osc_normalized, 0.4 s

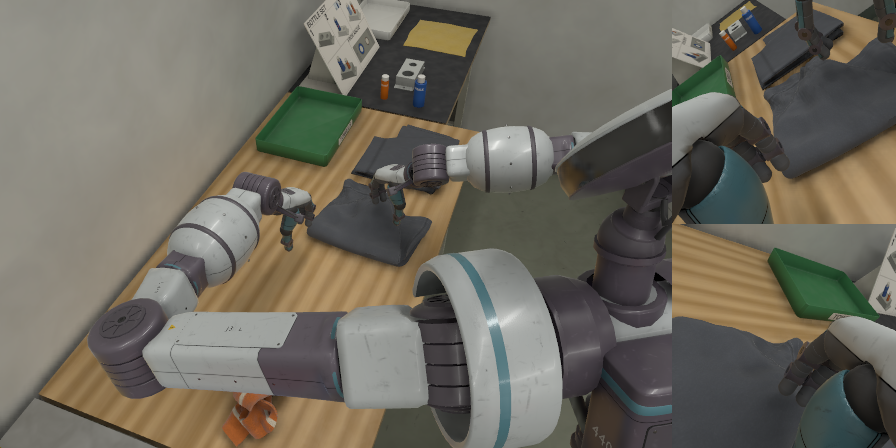R 752 99 116, 2 1 -100, 95 31 3, 71, tips 21 13 153, 30 104 155, 6 104 154. L 701 344 122, 2 -2 -100, -83 56 -3, 71, tips 21 -12 153, 30 -104 154, 5 -104 155. Base. Camera -310 422 1136, 70 -12 -70, -17 -98 0

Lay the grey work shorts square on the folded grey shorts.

[-0.165, 0.037, -0.049, 0.009, -0.024, -0.335, -0.19, 0.000, 0.000, 0.000, 0.000, 0.000, 0.000, 0.000, 0.000, 0.000, 0.162, -0.126, -0.086, -0.020, -0.019, -0.025, -0.20, 0.000, 0.000, 0.000, 0.000, 0.000, 0.000, 0.000, 0.000, 0.000, 0.000, 0.000, 0.000]
